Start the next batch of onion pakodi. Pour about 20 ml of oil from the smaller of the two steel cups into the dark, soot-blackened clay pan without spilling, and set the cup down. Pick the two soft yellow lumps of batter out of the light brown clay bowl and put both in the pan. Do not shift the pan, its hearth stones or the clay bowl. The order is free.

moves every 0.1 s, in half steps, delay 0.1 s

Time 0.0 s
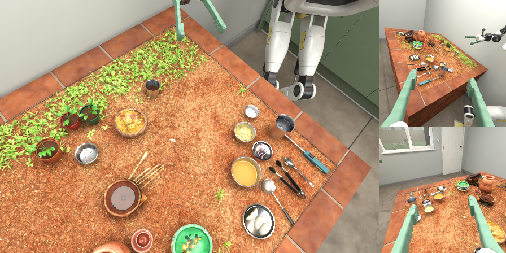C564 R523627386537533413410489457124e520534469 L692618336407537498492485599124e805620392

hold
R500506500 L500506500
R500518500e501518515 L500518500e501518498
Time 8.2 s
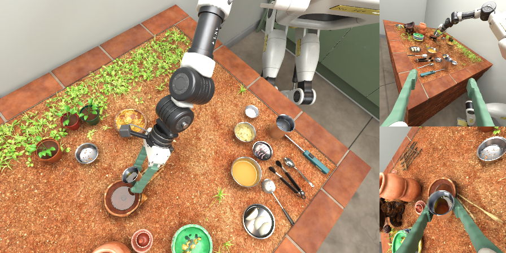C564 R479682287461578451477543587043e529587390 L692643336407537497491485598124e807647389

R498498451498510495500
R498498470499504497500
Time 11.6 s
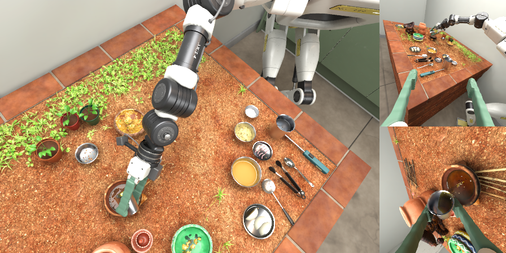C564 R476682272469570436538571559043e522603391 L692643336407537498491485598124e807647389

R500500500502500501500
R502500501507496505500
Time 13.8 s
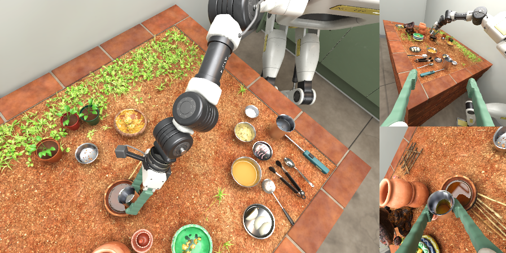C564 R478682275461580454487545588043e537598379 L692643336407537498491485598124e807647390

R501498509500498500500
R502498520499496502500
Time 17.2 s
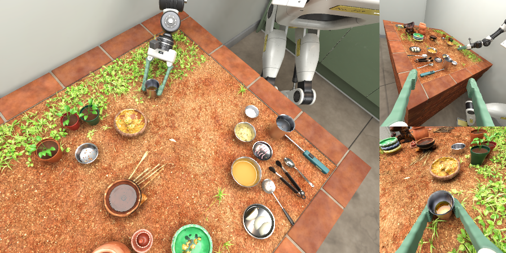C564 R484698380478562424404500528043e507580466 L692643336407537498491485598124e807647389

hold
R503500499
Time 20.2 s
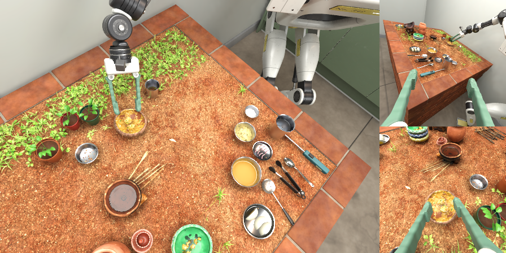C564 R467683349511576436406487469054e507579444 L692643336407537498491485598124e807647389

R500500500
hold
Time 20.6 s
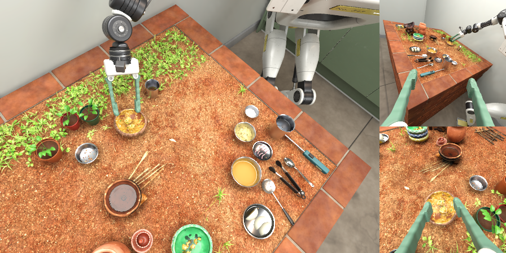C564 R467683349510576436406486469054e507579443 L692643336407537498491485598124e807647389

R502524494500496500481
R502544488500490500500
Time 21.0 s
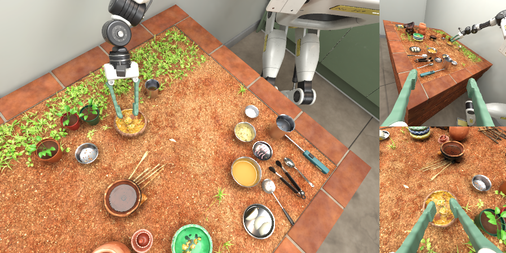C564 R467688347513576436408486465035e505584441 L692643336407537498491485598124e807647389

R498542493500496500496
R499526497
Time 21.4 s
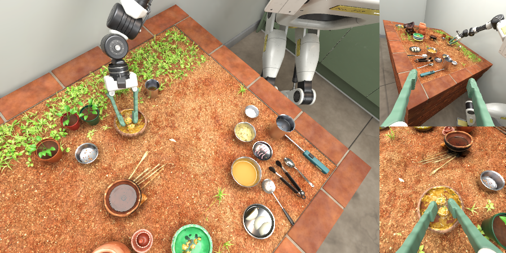C564 R467698346516576437409486460027e502593439 L692643336407537498491485598124e807647389

hold
hold
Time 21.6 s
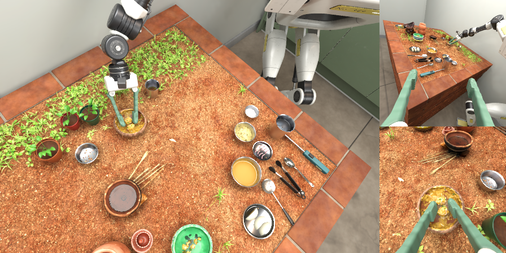C564 R467698346516576437409486460027e502593439 L692643336407537498491485599124e807647389

R498508499500502500490
R498508499500502500490
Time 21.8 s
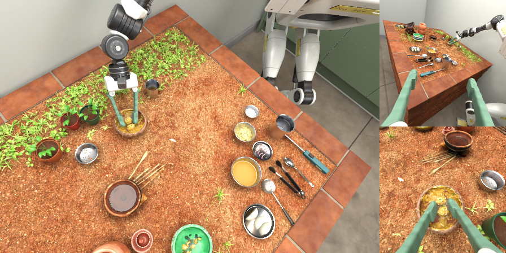C564 R467698346516576437409486460027e502593439 L692643336407537498491485598124e807647389

R499508502501500498488
R501506503
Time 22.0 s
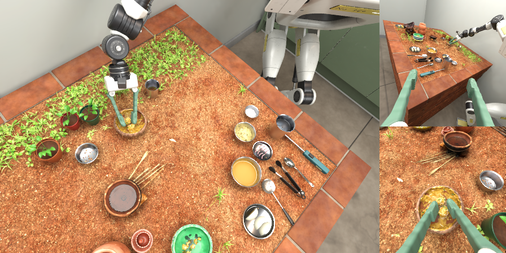C564 R467698345515576436409485461018e502593439 L692643336407537498491485598124e807647389

hold
hold
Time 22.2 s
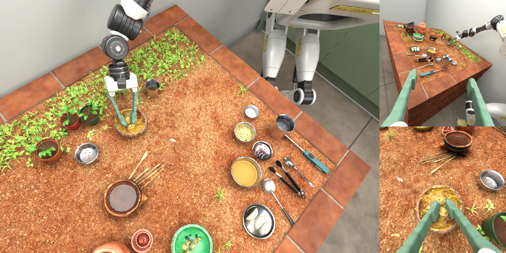C564 R467698345516576436409486461014e502593439 L692643336407537498491485598124e807647389

hold
hold
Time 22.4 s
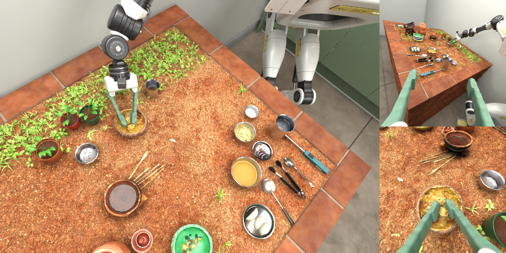C564 R467698345516576436409486460014e502593439 L692643336407537498491485598124e807647389

R499494502
R499478502
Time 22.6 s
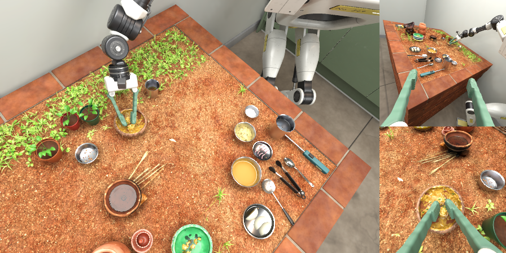C564 R467698345516576436409486460014e502593439 L692643336407537498491485598124e807647389

R499452496500504500500
R501434485500510500500
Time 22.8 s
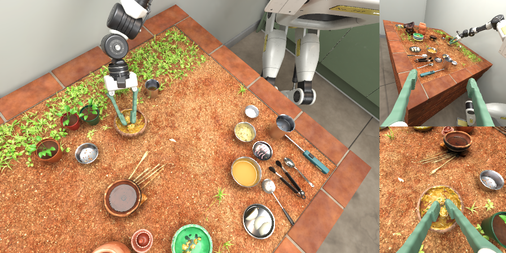C564 R467696346516576437409486461014e502592439 L692643336407537498491485598124e807647389

R502434458501520498500
R501446430499530496500
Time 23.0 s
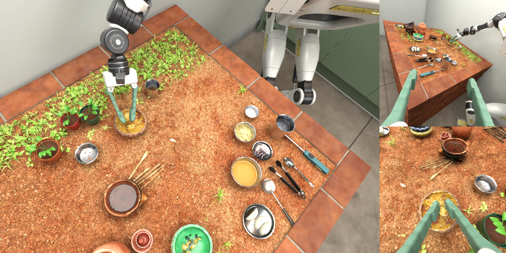C564 R467689344513576436408486464014e504586440 L692643336407537498491485598124e807647389

R501470418499534496500
R502488414498534495500
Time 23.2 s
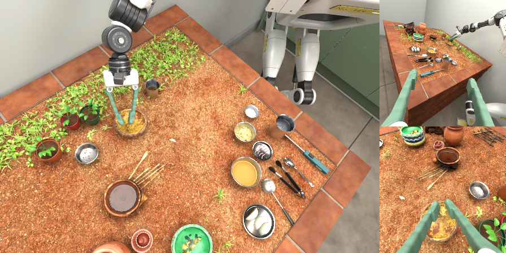C564 R467683337508575435404488475014e506583437 L692643336407537498491485598124e807647389

R504496417498536495500
R502496420498536495500
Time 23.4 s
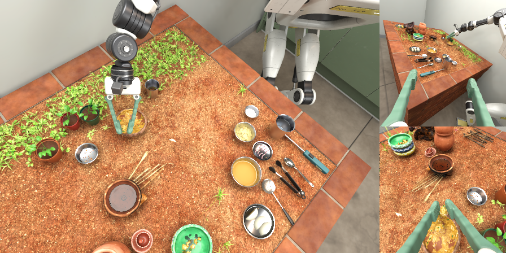C564 R467681327501575434401490487014e507583433 L692643336407537498491485598124e807647389

R502496422497536497500
R502498422497536497500
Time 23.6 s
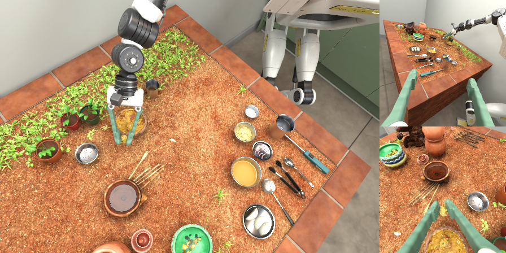C564 R467681318493575434400492501014e508584427 L692643336407537498491485598124e807647389

R502498422497536497500
R502496422499536496500
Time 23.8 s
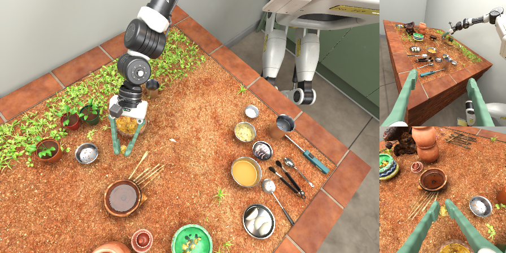C564 R468681310485574435401493515014e511584420 L692643336407537498491485598124e807647389

R503496418499536496500
R504500415497536497500
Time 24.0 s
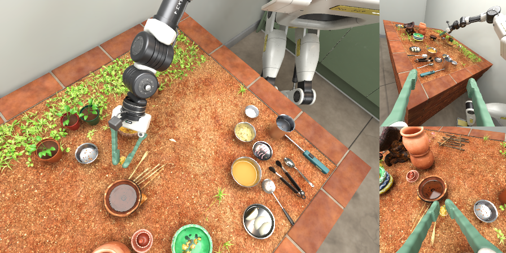C564 R468680301478574437404495529014e514585411 L692643336407537498491485598124e807647389

R502510414497534497500
R500520415499532497500
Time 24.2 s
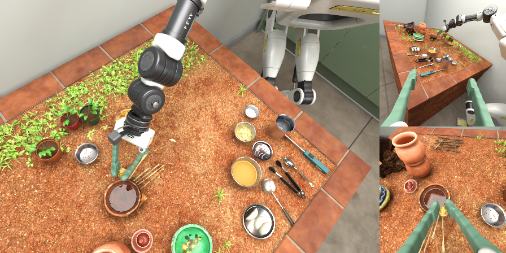C564 R468680291470574440409497542014e520588400 L692643336407537498491485598124e807647389

R498538434499524497500
R496552456498512499500
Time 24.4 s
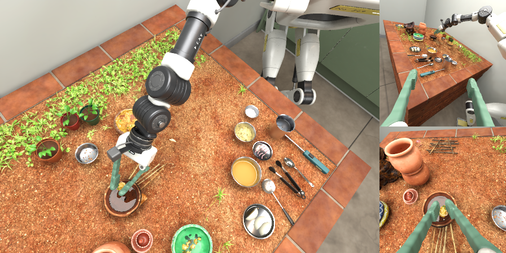C564 R468682282465575444415499552014e527594389 L692643336407537497491485598124e807647389

R493546478497504501500
R494530492
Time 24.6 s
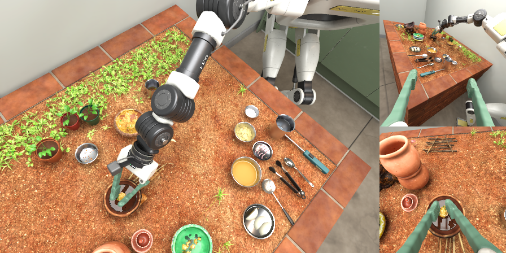C564 R468688277462575446418500557014e531602383 L692643336407537498491485598124e807647389

R499512496
R501504498
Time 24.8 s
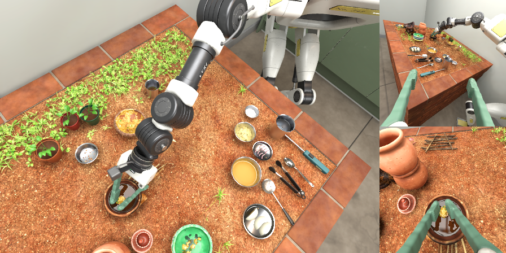C564 R467692276462575445418500557014e531606381 L692643336407537497491485598124e807647389

hold
hold
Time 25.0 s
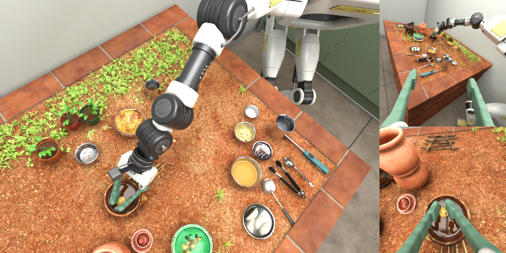C564 R468693275462574445418500557014e531607381 L692643336407537498491485598124e807647389

hold
hold
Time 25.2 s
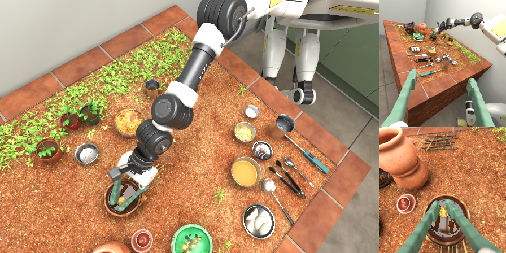C564 R467693275462574445418500557014e531607381 L692643336407537498491485598124e807647389

R500500500500500500517
hold
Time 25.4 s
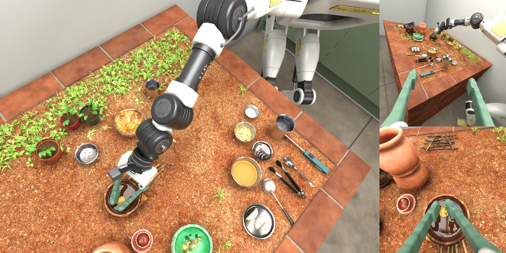C564 R467693275462574445418500557014e531606381 L692643336407537498491485598124e807647389

hold
hold
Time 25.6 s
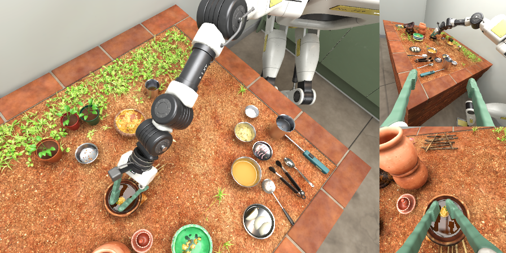C564 R467693275462574445418500557021e531607381 L692643336407537498491485598124e807647389

hold
hold
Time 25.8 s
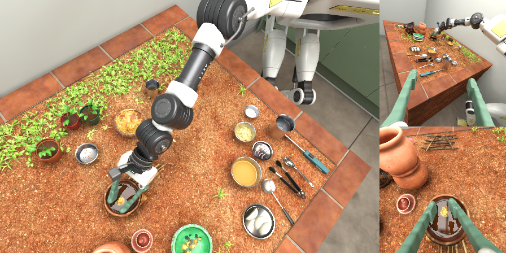C564 R467693275462574445418500557031e531607381 L692643336407537498491485598124e807647389

R499496502
R501486503
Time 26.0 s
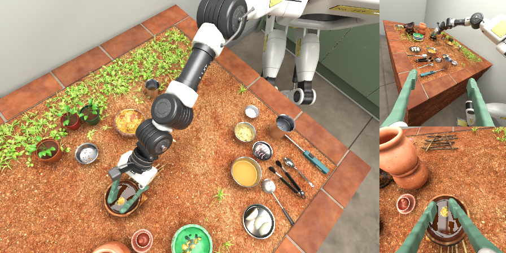C564 R467693275462574445418500557031e531607381 L692643336407537498491485598124e807647389

R502472505500502500500
R505454515500504500500
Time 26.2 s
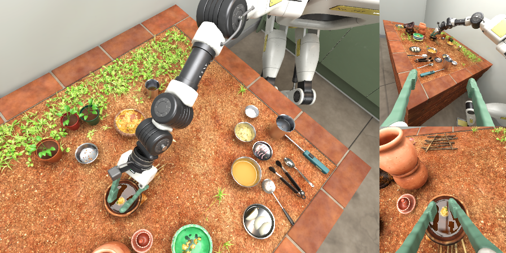C564 R468692276462574445418500557031e531605382 L692643336407537498491485598124e807647389

R505446534499508497503
R502452562498514495500
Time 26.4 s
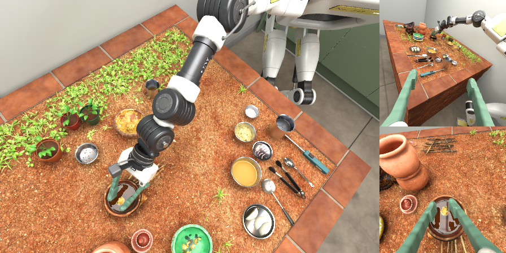C564 R468687277461574445419500558031e531600383 L692643336407537498491485598124e807647389

R499468587496520494509
R500486597494522492500
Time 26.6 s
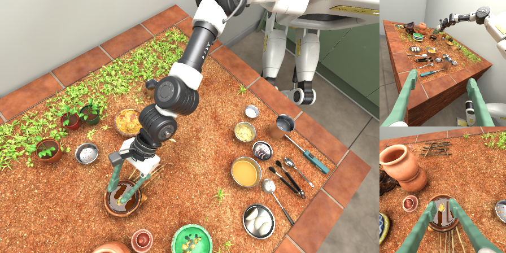C564 R468681283459574447422502563034e528592389 L692643336407537498492485598124e807647389

R499498601494524492506
R496504602494528492500
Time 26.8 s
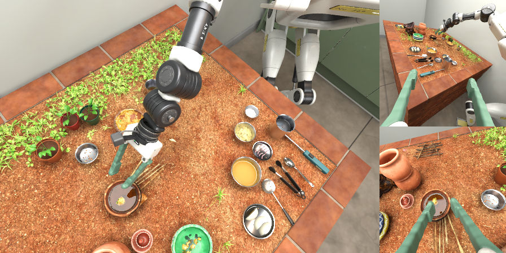C564 R469679294457574448428506569040e523586398 L692643336407537498492485598124e807647389

R497504601493528491506
R496504602494528492500
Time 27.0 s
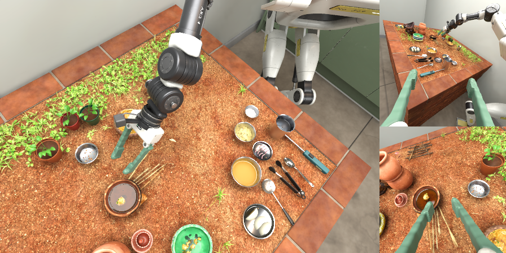C564 R468679305454574451435510575045e518583407 L692643336407537498492485598124e807647389

R496502602495526490503e470488574
R496502602494524492500
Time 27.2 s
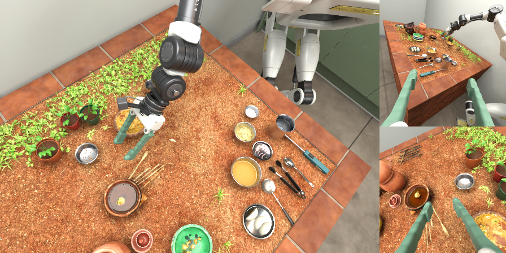C564 R468679317451574453444514581051e514581416 L692643336407537498492485598124e807647389

R496504596496522494500
R496506583499516496500
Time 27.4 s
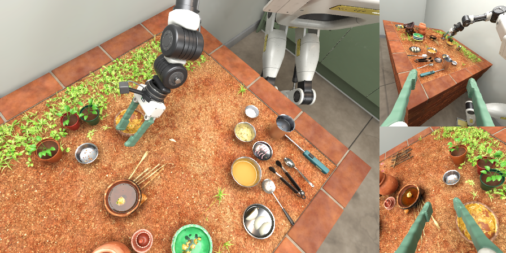C564 R468679328450574455451518585054e510580425 L692643336407537498492485598124e807647389

R497506563501510496500
R498512537501506498500
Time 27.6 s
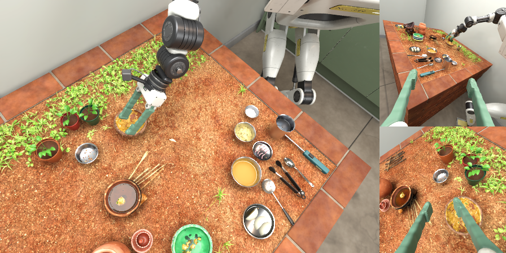C564 R468680337448574458457520588054e508581433 L692643336407537498492485598124e807647390

R499514516
R498510506
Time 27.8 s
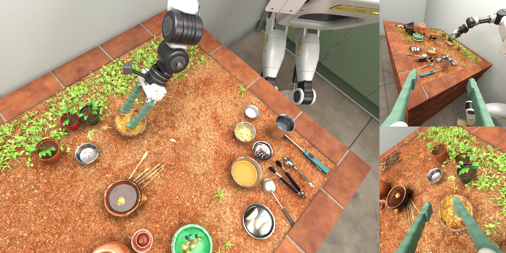C564 R468681342448575458459521589054e507581436 L692643336407537498491485598124e807647390

hold
hold
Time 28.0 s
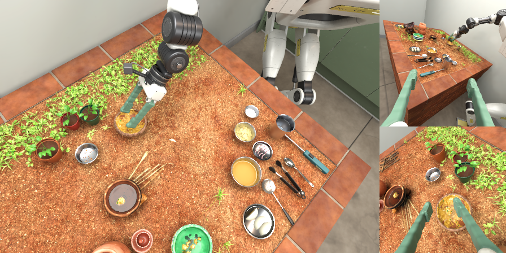C564 R468682342448575459459521589054e506582437 L692643336407537498491485598124e807647389

hold
R498510499500498500492
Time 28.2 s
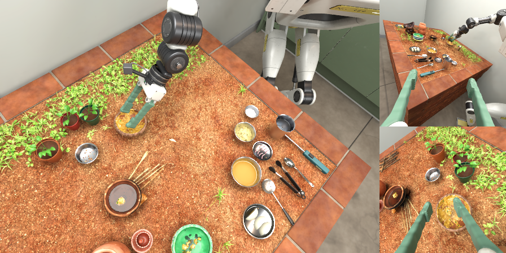C564 R468682342448575459459520589054e506582436 L692643336407537498491485598124e807647389

R496524501500496500481
R494546500500490500500
